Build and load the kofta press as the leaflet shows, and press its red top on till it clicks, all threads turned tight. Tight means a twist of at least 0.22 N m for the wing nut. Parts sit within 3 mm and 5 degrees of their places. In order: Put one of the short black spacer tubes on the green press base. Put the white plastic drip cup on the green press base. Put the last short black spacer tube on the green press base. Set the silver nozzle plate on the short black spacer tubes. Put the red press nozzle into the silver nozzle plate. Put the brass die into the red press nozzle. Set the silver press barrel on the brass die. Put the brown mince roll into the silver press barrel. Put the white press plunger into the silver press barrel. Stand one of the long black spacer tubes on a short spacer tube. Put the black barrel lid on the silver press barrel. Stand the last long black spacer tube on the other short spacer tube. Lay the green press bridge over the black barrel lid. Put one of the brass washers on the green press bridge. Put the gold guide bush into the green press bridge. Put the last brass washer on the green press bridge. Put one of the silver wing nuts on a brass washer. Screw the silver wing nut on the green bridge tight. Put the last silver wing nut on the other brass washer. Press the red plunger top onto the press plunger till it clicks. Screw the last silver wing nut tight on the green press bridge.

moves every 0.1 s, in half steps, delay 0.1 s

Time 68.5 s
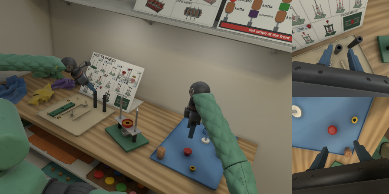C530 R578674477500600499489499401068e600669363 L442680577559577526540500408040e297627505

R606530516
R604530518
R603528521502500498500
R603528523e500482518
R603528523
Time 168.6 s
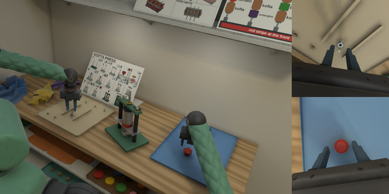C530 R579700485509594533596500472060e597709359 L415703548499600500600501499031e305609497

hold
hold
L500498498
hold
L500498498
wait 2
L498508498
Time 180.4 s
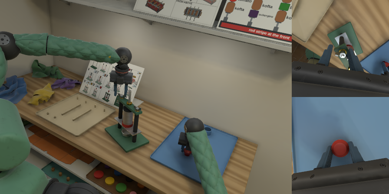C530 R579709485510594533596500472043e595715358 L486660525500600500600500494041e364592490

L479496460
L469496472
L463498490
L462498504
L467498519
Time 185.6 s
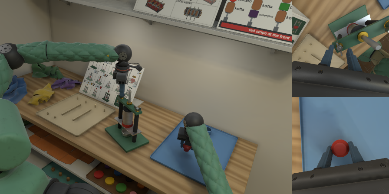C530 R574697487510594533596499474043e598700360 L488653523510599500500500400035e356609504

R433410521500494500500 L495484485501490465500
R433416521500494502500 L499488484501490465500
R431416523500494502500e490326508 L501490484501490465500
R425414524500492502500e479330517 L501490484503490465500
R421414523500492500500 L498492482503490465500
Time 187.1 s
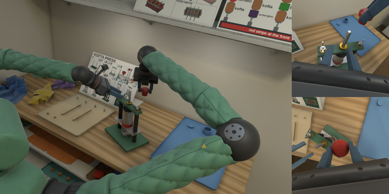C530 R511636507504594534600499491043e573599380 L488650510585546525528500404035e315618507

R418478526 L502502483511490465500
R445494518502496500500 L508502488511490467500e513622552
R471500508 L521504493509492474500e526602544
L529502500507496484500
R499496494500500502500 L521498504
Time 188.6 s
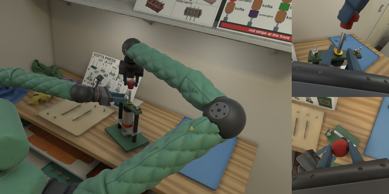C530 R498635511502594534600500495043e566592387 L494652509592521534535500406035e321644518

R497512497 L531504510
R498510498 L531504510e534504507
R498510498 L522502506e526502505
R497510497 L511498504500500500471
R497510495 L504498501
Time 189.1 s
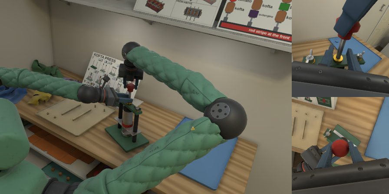C530 R499639511502594534600500495043e567593387 L501653512592521534535500406035e327644519

R497506497
hold
hold
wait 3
R498502498
R498508498 L498492498
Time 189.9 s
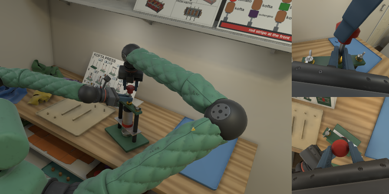C530 R498640511502594534600500495043e567593387 L501653512592521534535500406011e328644519

R500512498 L498490498
R499512496 L497488497
R497518497498500498500 L497484497
R498522498 L496482499
hold
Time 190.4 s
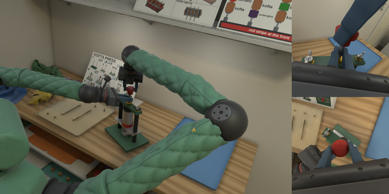C530 R499642511503594535600499494043e568594387 L501653512591522534535500406011e328643519

hold
hold
hold
R498510498 L496488499
R498500498 L496492499
R498492498 L496498499
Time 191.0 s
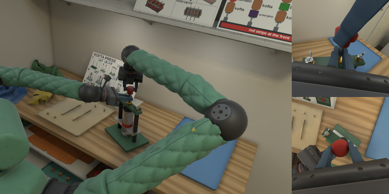C530 R499641511503594535600499494043e567593387 L501653512592522534535500406011e328643519

R498486498 L495502497
R499488496
hold
R499490496 L498508498
hold
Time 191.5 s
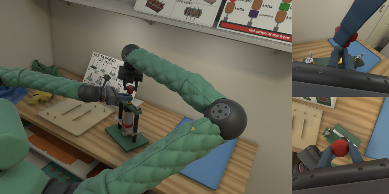C530 R499640511502594534600499495043e567593387 L501652512592520534535500406011e328644519

R498492498
R498498498
R499502496500500500518 L498508498500498502523
R499502496
L497504497500500500500
hold
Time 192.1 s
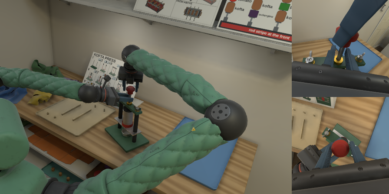C530 R499641511502594534600500495061e568594387 L501653512591521534535500406034e328644519

R496496499 L495498497
R498486498 L487494495
R501472496 L471492488e478496494
R512454479 L447484481e455490489
R525448462 L427478475e435486483
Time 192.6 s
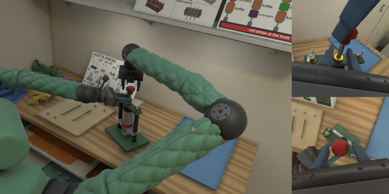C530 R499638511502594534600499495061e568593386 L497652510592521534535500406034e322643518

R546456447 L414472472e420484479
R563478441 L410470472e416486473
R573496441 L413468476e415480467
R576510443 L419472477e419484466
R572514444 L437476481e439488472
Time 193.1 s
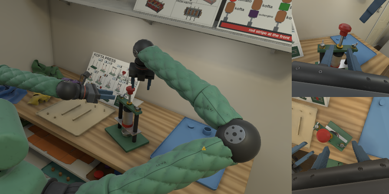C530 R514632497502594534600500495061e579607371 L475645504592521534535500406034e300638510

R564518447 L459484488e461494482
R547514461 L480490494
R529510475
R512502487
hold
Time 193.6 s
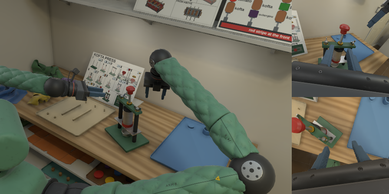C530 R528636487502594534600500495061e586621364 L468643502592521534535500406034e294636507

hold
hold
hold
hold
hold
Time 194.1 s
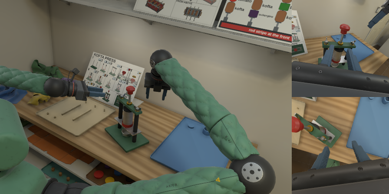C530 R528635487502594534600499495061e586621364 L468643502592521534535500406034e294636507

hold
hold
hold
hold
hold
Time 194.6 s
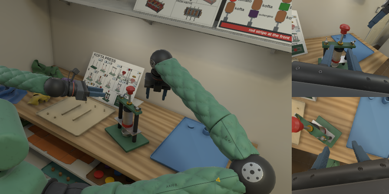C530 R528635487502594534600499495061e586621364 L467643502592521534535500406034e294636507

hold
hold
hold
hold
hold
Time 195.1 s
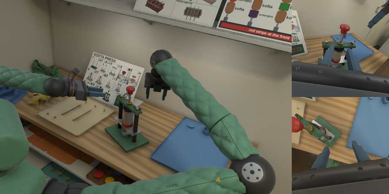C530 R528635487502594534600499495061e586621364 L468643502592521534535500406034e294636507

done
